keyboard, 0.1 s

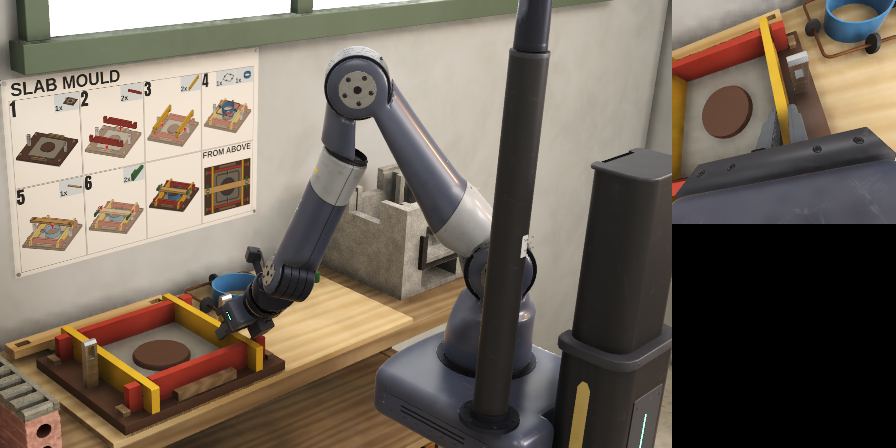R -158 806 1580, -49 70 51, 72 0 69, 14. Base. Camera 879, 2 35 94, 100 -4 0

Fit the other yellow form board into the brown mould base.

> z17
